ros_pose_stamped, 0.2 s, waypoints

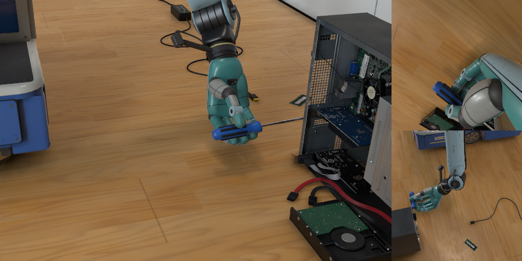R 436 619 82, 99 1 -16, -16 -3 -99, 18, tips 19 39 148, 26 75 150, 5 73 149, -15 71 145, -33 70 130. Camera 1283 236 573, -83 29 -47, 32 95 3
pose: {position: {x: 0.4356, y: 0.6188, z: 0.0821}, orientation: {x: -0.550, y: 0.528, z: -0.463, w: 0.452}}
gripper: {position: 0.0178}
thumb: {thumb_x: 0.0189, thumb_y: 0.0387, thumb_z: 0.1476}
index: {index_x: 0.0256, index_y: 0.0752, index_z: 0.1496}
middle: {middle_x: 0.0048, middle_y: 0.0733, middle_z: 0.1494}
ring: {ring_x: -0.0154, ring_y: 0.0709, ring_z: 0.1446}
little: {little_x: -0.0326, little_y: 0.0702, little_z: 0.1299}

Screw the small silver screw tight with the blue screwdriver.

pose: {position: {x: 0.4306, y: 0.6222, z: 0.0901}, orientation: {x: -0.569, y: 0.552, z: -0.449, w: 0.412}}
gripper: {position: 0.0029}
thumb: {thumb_x: 0.0159, thumb_y: 0.0567, thumb_z: 0.1416}
index: {index_x: 0.0242, index_y: 0.0632, index_z: 0.1456}
middle: {middle_x: 0.0054, middle_y: 0.0664, middle_z: 0.1471}
ring: {ring_x: -0.0154, ring_y: 0.0687, ring_z: 0.1438}
